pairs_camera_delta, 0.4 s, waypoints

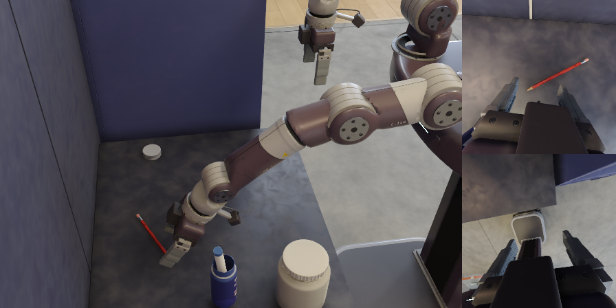R 207 -212 1287, 0 75 67, -15 -66 74, 94. L -133 197 1137, -50 64 58, 2 -67 75, 81. Camera 944, 0 -75 -66

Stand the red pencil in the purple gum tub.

R: position x=+0 y=+0 z=+0 | L: position x=-14 y=+18 z=+15 rotation rx=+0.0 ry=-0.1 rz=+0.1
